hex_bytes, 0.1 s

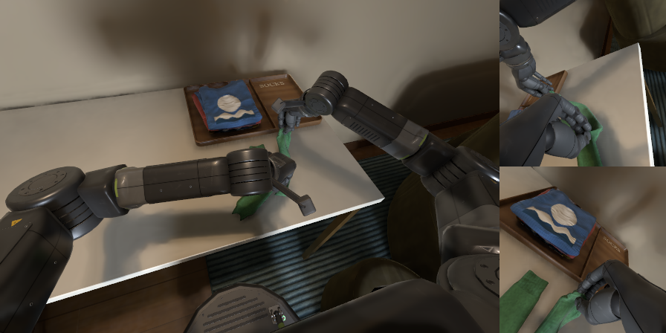R 136 462 493, 1 100 -2, -30 2 95, 0, tips 16 45 122, 21 57 126, 4 54 125, -13 50 122, -28 52 110. L 98 465 287, 5 100 8, -60 9 -80, 0, tips 16 -44 122, 22 -56 126, 5 -54 125, -12 -50 122, -28 -52 110. Base. Head -17 49. Camera 1325, 4 80 60, 100 -5 0

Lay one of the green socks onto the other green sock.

87A7FB82180981B823FFF8008008008008008008008008008008008008008008007AC85E80B800800800FFF800800800800800800800800800800800800800800800800800800800800
